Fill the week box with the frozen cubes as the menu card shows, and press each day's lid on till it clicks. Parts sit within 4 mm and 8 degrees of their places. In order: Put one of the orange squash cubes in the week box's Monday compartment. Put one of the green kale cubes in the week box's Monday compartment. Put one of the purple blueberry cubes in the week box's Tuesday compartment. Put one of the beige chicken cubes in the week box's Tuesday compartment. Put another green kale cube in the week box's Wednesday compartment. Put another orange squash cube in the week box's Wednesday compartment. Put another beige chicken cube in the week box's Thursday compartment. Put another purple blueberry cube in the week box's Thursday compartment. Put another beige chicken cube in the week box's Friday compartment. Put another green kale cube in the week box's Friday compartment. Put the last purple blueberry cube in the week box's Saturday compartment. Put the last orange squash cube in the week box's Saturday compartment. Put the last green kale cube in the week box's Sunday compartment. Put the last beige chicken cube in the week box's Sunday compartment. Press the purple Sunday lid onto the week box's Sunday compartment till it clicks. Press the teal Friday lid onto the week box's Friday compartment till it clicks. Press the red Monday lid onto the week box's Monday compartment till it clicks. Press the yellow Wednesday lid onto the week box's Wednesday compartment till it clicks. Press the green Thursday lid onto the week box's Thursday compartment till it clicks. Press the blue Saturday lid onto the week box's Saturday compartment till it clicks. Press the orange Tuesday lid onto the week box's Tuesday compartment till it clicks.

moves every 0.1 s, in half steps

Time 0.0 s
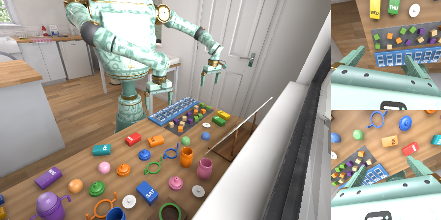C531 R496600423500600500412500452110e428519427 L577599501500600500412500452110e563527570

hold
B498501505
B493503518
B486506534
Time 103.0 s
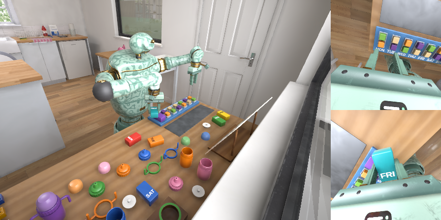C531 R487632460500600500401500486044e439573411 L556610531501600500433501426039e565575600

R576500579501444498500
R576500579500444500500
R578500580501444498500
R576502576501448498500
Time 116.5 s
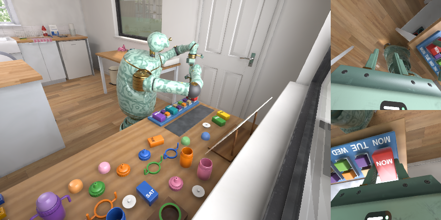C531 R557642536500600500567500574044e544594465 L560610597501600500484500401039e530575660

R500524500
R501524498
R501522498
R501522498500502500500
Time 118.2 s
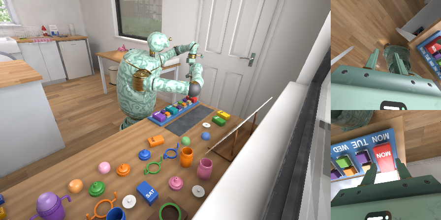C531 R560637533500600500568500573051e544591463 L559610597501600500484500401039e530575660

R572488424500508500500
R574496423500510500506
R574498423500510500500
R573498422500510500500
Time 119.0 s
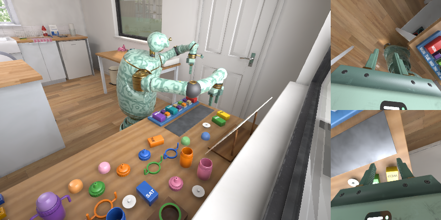C531 R593636500499600500578500563057e540586451 L559610597501600500484501401039e530575660

R574504423499512497500
R569512427499510497500
R556524443498508499500
R537532462498506499500
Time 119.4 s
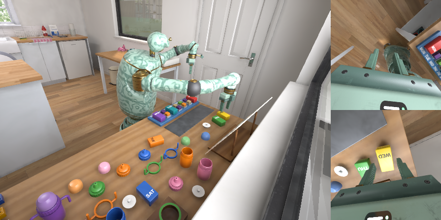C531 R607639485499600500582500557057e542586455 L560610597501600500484501401039e530575660

R518522483
hold
hold
R499500502
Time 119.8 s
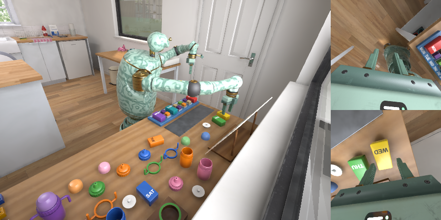C531 R610642483500600500583500556057e542587457 L559610597501600500484501401039e530575660

R499502502500502500500
R487506511
R474510519
R480516514
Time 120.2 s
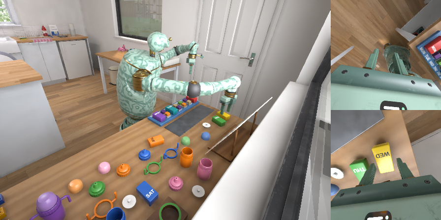C531 R607643485500600500584500555057e541588455 L560610597500600500484500401039e530575660

R492520505
R499528502
R500532500
R498522499
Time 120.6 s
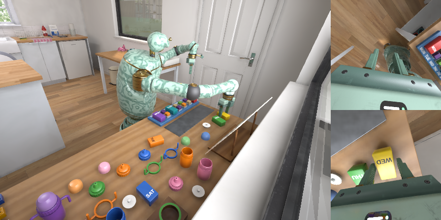C531 R607649486500600500584500555057e541592454 L560610597500600500484500401039e530575660

hold
hold
R500500500500500500477
R500500500
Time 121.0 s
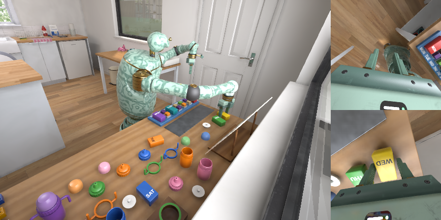C531 R607650486500600500584500555051e541592454 L560610597501600500484500401039e530575660

hold
hold
R497494501
R497470501
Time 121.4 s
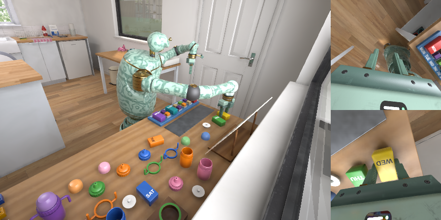C531 R606649486500600500584500555044e541592454 L560610597500600500484501401039e530575660

R495442501
R472426511500498500500e493466477
R444426522500494500500e483470459
R420448531502492501500
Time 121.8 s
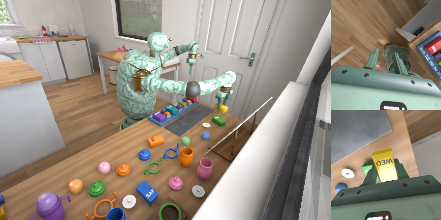C531 R599635489501600500582499557044e539586449 L560610597500600500484500401039e530575660

R402470539502490501500
R394490544501490503500
R393498543499488502500
R391500544501488503500
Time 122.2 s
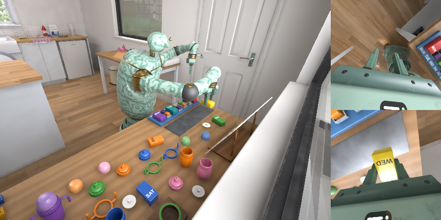C531 R576632497501600500577499564044e535585439 L560610597500600500484500401039e530575660

R391500544501490503500
R391500544501490503500
R394500544501488503500
R393500545501488503500
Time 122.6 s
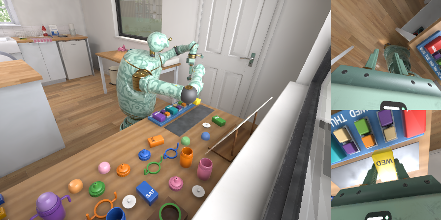C531 R554632506500600500572500570044e533588437 L560610597500600500484500401039e530575660

R395502542499488502500
R411508535500490500500
R434514528502492501500
R462510517
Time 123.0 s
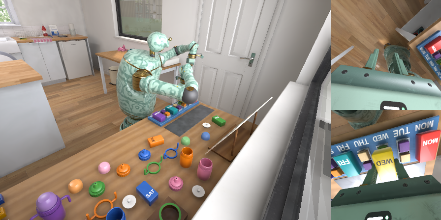C531 R537634513501600500567500574044e535591441 L559610597500600500484500401039e530575660

hold
hold
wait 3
R499500502
hold
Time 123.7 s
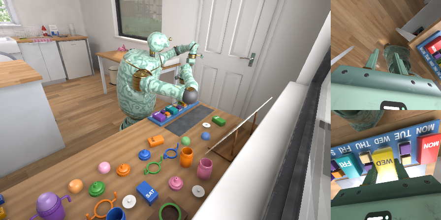C531 R536634513500600500567500574044e536591442 L560610597501600500484501401039e530575660

hold
hold
R501518498
R501536498
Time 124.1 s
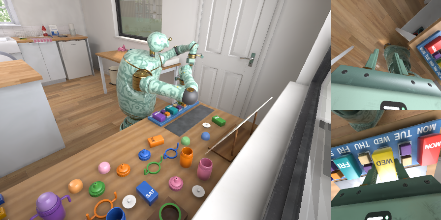C531 R536637513500600500567500574044e536592442 L559610597501600500484500401039e530575660

R501538498
R498530499
R498526499
R497524501
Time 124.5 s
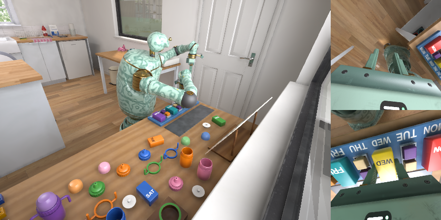C531 R536644513500600500567500574044e535597441 L559610597501600500484500401039e530575660

R500526500
R500524500
R501524498
hold
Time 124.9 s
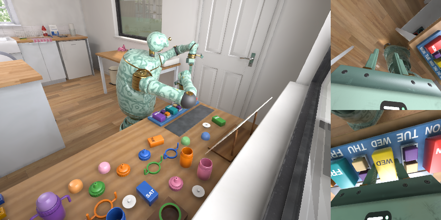C531 R536645513500600500567500574044e535598441 L559610597501600500484500401039e530575660

hold
hold
R501512498
R501502498500500500510
R501500498500500500507
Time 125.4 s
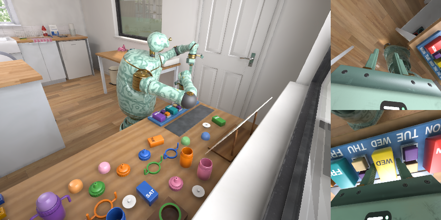C531 R536645513500600500567500574054e535598441 L560610597500600500484500401039e530575660

hold
R497496501
R497492501
R500472500
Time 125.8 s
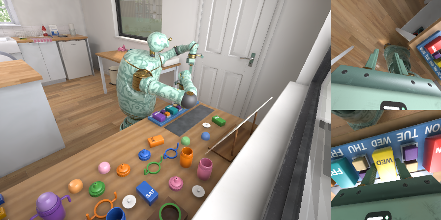C531 R536645513500600500567500574051e535597441 L559610597501600500484500401039e530575660

R506454494
R532456475500504500500
R560470450500506500500
R576486436500508500500
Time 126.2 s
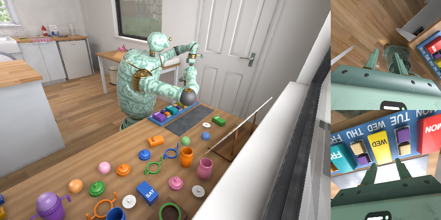C531 R546636506500600500569500572051e533591436 L560610597501600500484500401039e530575660

R580496434500510500506
R581498432498512499500
R581500432498512499500
R581500432498510499500
